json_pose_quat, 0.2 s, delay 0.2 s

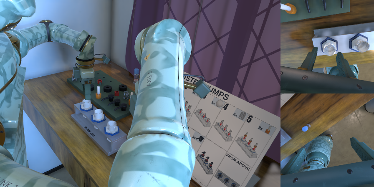R 441 -234 283, 0 0 -100, 0 -100 0, 110. L 377 263 126, 0 0 -100, 3 -100 0, 46. Base. Camera 275 -570 614, 32 81 -50, 94 -33 8
{"right": {"position": [0.441, -0.234, 0.283], "rotation": [0.000, -1.000, 0.000, 0.001], "gripper": 0.110}, "left": {"position": [0.377, 0.263, 0.126], "rotation": [0.001, 1.000, 0.013, 0.000], "gripper": 0.046}, "base": [0.000, 0.000, 0.000]}

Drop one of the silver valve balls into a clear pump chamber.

{"right": {"position": [0.441, -0.233, 0.283]}, "left": {"position": [0.394, 0.364, 0.138], "rotation": [0.000, 0.994, 0.105, -0.003], "gripper": 0.024}}
